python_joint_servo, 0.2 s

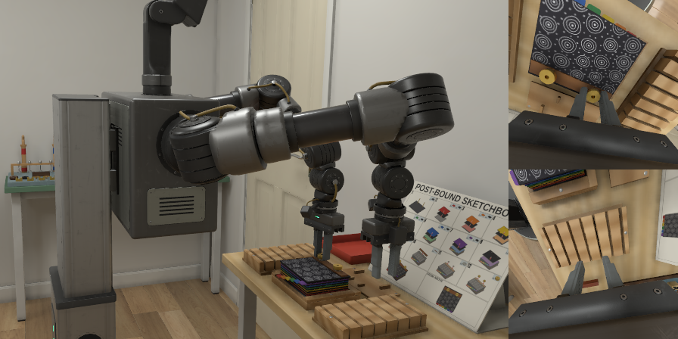R joints 108 33 -120 109 -66 8 74, 504 -254 129, 0 1 -100, 100 -1 0, 34. L joints 105 -4 -127 89 -51 15 14, 514 21 78, 0 0 -100, -18 98 0, 23. Torso joints 737. Base. Camera -238 -1144 544, 41 89 -17, 91 -41 3
right.servo_j([1.887, 0.573, -2.102, 1.898, -1.147, 0.141, 1.298])
right.gripper.move(0.034)
left.servo_j([1.829, -0.068, -2.224, 1.561, -0.897, 0.267, 0.246])
left.gripper.move(0.023)
torso.move(0.737)
base.move(0.000, 0.000, 0.000)

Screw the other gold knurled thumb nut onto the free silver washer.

right.servo_j([1.886, 0.573, -2.102, 1.897, -1.147, 0.141, 1.297])
left.servo_j([1.832, -0.072, -2.235, 1.560, -0.884, 0.270, -0.272])
left.gripper.move(0.014)
